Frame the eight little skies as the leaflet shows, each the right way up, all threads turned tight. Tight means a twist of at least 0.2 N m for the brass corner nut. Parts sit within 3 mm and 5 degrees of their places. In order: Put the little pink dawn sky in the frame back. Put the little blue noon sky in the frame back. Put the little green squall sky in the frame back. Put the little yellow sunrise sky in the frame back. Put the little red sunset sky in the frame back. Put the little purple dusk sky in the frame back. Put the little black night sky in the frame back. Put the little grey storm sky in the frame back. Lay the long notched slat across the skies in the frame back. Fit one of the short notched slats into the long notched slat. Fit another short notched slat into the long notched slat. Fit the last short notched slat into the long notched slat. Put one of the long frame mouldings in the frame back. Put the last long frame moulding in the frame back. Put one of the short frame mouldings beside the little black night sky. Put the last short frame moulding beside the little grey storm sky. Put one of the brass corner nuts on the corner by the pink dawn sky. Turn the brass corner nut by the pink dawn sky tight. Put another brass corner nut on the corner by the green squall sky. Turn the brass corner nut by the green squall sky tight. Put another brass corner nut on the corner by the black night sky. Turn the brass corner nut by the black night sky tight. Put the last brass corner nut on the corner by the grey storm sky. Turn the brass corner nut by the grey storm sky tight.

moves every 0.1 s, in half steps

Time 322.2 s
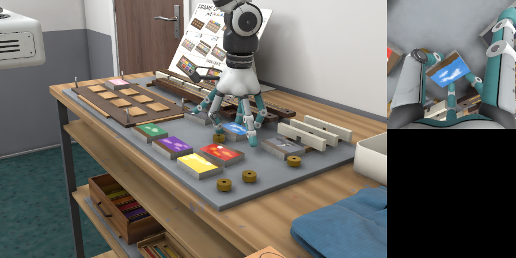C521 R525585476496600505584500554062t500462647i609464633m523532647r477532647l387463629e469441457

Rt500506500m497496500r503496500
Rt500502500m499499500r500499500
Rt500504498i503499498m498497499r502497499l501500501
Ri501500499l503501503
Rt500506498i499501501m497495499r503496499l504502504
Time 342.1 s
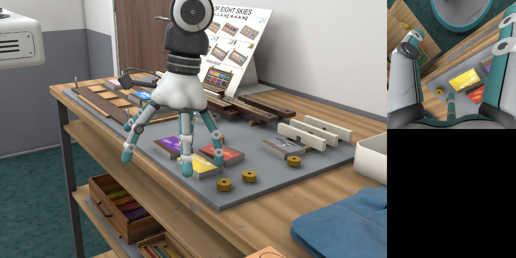C521 R491577420485599491583517554158t500412647i613463629m551571647r448571646l390464632e455424431

R497506500499498499500l496499496
R499510499l496499496
R499510499
R499510499
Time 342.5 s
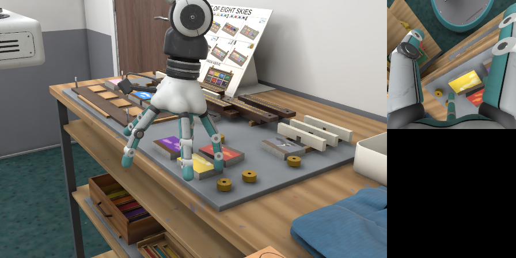C521 R491579420486598490582517554158t500412647i613463629m551571647r448571646l389464631e457425431

R497510500
R497510500
R499510499
R499510499
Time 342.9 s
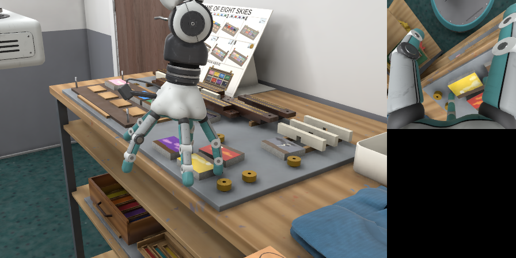C521 R491582420486599490582517554158t500412647i613463629m551571647r448571646l389464631e459427431

R497508500
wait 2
R499498499t500502500m499499500r501498500l498499498
Rt500505500m497496500r504496500
Rt500508500m495493500r505493500
Rt500510500m494492500r506492500
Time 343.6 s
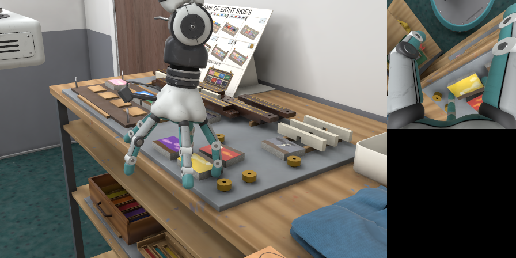C521 R491583420486599490582517554149t500417647i613463629m549567647r452566647l389464631e459428431

Rt500508500m498497500r503496500
Rt500501500m500501500r501500500
Rt500497501i497501503m498499501r502499501l501500500
Rt500498501i494502505m497497501r503498501l504501503
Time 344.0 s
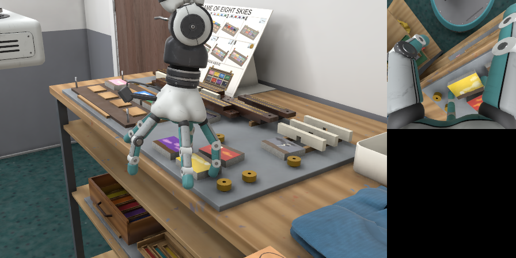C521 R491583420486598490582517554142t500422647i613464629m548565647r453563647l389464631e459428431

Rt500503501i494502505m495494501r505495501l505502505
Ri494502505r505495501l504502503
Rt500504500i494502505l502501502
Ri494502505l502501502
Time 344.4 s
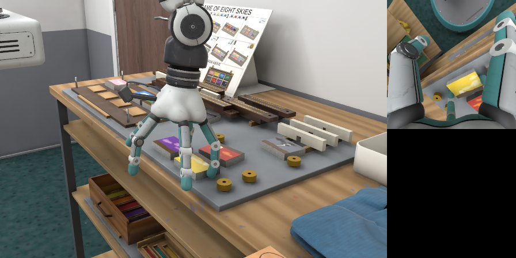C521 R491583420486598490582517554135t500425648i606466635m547560647r454559647l396466637e459428431

Ri494502504l505501503
Ri495501503l502501502
Rl501500500
Ri496501503
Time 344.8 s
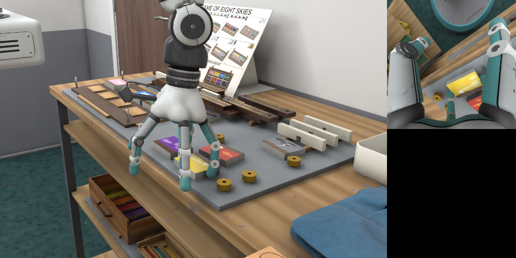C521 R491583420486598490582517554134t500426648i599468640m547560647r454559647l401468641e459428431

Ri496502503
Ri496501502
Ri499500500
hold
Ri498501501
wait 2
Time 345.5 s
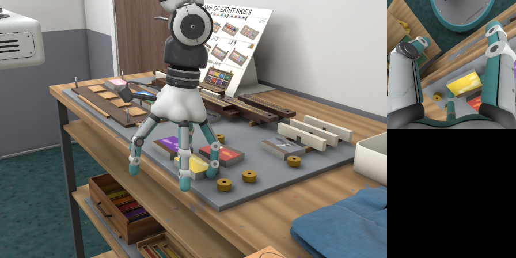C521 R491583420486598490582517554134t500426648i594469643m547560647r454559647l403468642e459428431

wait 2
R496498499
R491496495
R488496492
R487498491
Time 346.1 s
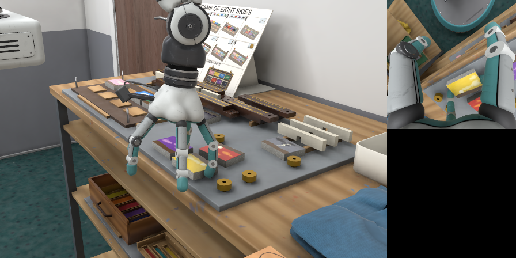C521 R490582419486598490582517554134t500426648i593470643m547560647r454559647l403468642e459427430

R488500492
R490500493l496499497
Rt500496500i505498497m498501501r502502501l493498495
Rt500491499i513496492m502507500r497507500l487496490
